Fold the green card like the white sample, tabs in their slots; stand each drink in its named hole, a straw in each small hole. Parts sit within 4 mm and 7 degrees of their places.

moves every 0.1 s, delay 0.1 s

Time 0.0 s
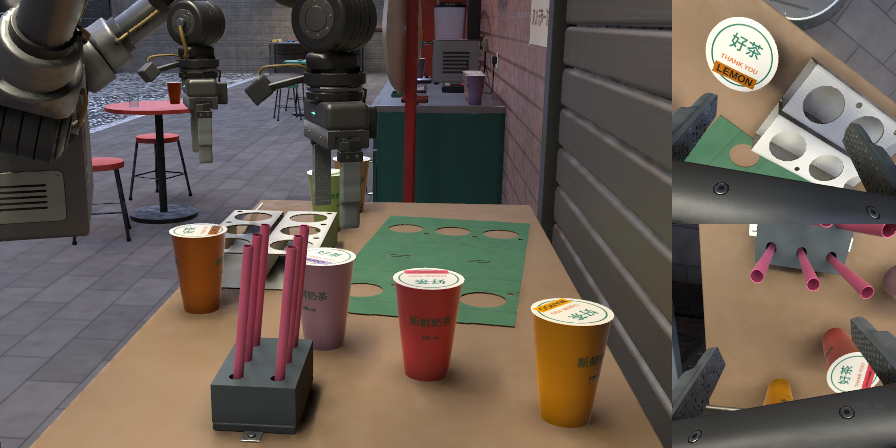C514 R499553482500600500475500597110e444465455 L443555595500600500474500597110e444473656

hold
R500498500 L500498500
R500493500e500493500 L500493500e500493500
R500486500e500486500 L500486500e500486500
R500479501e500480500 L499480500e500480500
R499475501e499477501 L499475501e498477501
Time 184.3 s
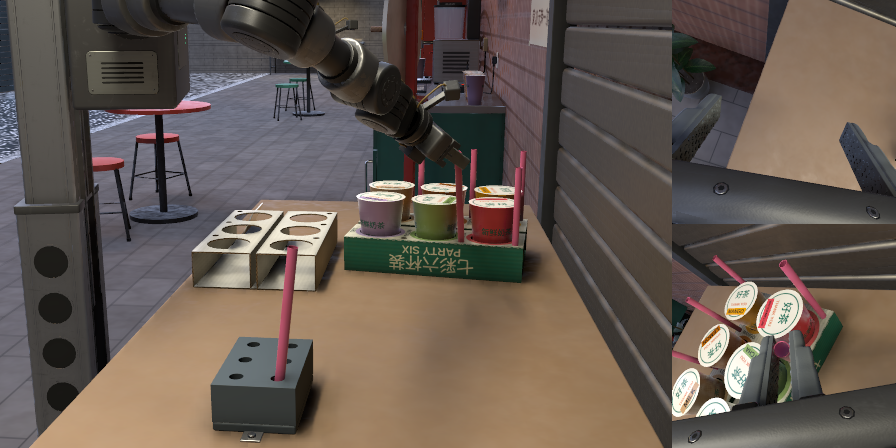C514 R555557601565551556544535417011e481494512 L518542772561579501501501400104e425480805

R507493528482500504500e537465542
R508496530482500505500e539466551
R509499530481500505500e538468559
R509502529482501505500e533472562
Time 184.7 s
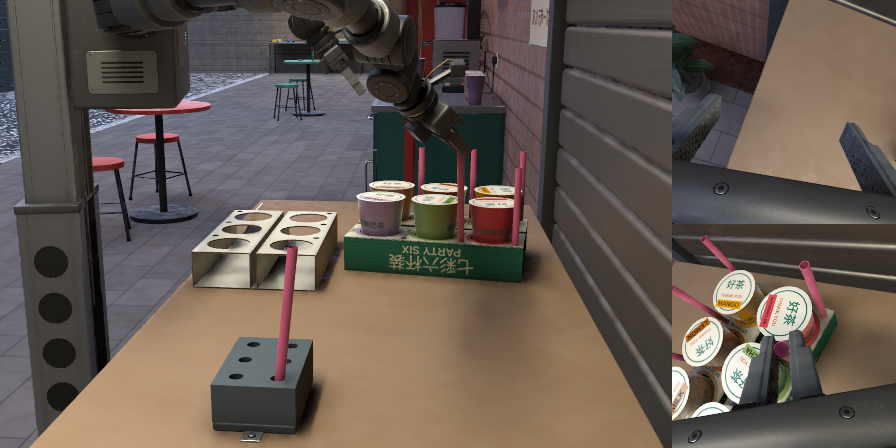C514 R558555613560569540543515411011e499480533 L518542772561579501501501400104e425480805

R507506526484501504500
R504517517489500502500
R501529507495500501500
R500533499
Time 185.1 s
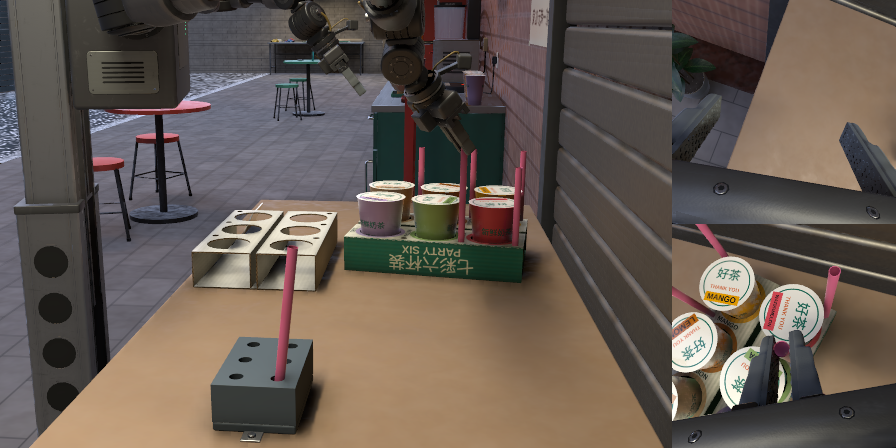C514 R561557622557577527542500409011e506475549 L518542772561579501501500400104e425480805

R500526498
R500515499
hold
hold
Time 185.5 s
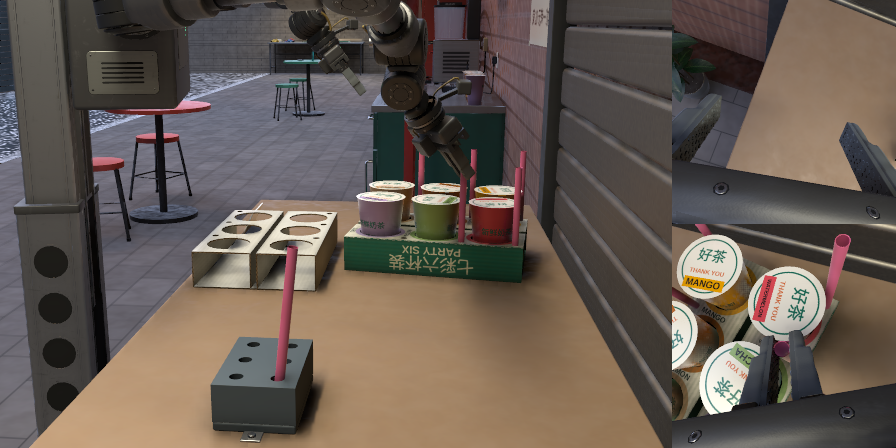C514 R561568622557578526542500409011e507483550 L518542772561579501501501400104e425480805

hold
hold
R500500499500500500515
hold
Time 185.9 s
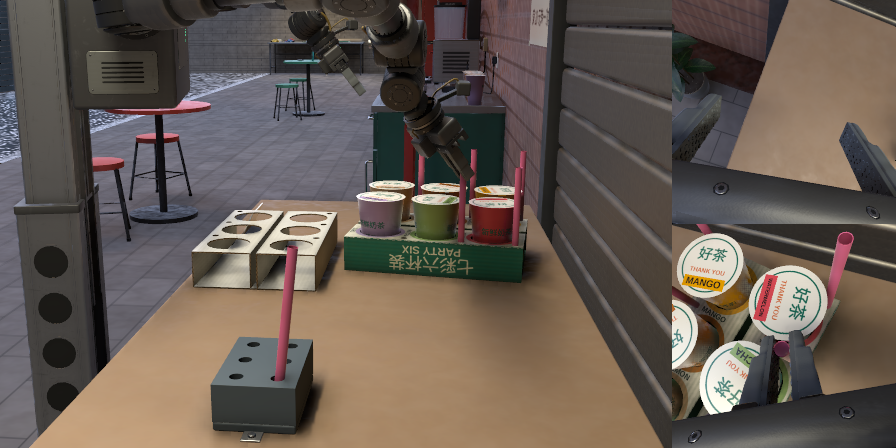C514 R561568622557578526542500409011e507483550 L518542772561579501501501400104e425480805

hold
hold
R499494500
R500483500
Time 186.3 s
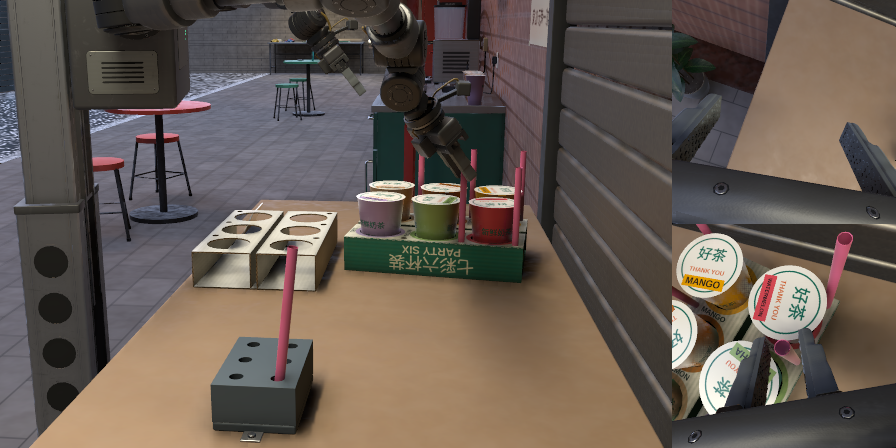C514 R560568622557578526542500409026e507482550 L518542772561579501501500400104e425480805

R496474491500501500500
R489472477500502500500
R481479460500504501500e481482464
R475488446500505501500e475488455
